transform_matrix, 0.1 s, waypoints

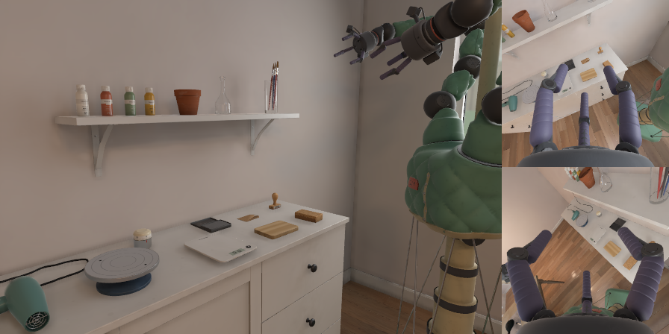R 414 -259 952, 85 35 -40, 35 -93 -6, 102. L 423 233 846, 46 -80 -39, -80 -56 22, 62. Camera 787 1218 726, 1 -99 -17, -100 -1 0
right matrix: 0.390 0.352 0.851 0.414 0.089 -0.934 0.346 -0.259 0.917 -0.059 -0.395 0.952; gripper: 0.102
left matrix: 0.391 -0.796 0.462 0.423 -0.207 -0.565 -0.799 0.233 0.897 0.217 -0.386 0.846; gripper: 0.062

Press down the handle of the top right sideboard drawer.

right matrix: 0.419 0.416 0.807 0.422 0.220 -0.909 0.354 -0.233 0.881 0.029 -0.472 0.902
left matrix: 0.371 -0.815 0.445 0.428 -0.238 -0.547 -0.803 0.212 0.898 0.192 -0.397 0.779
